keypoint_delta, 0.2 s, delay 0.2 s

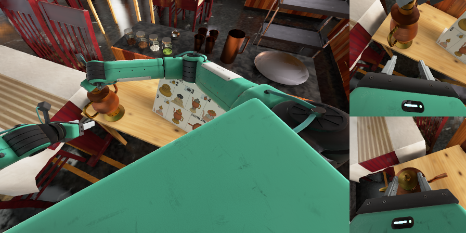R -416 497 465, -59 71 37, 53 0 85, 53. L -400 512 256, 5 77 64, 100 0 -8, 63. Base. Camera 769, 0 87 49, 100 0 0

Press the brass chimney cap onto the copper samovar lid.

R499496501509503508499503491 L500500501499500500499500500 B500500500
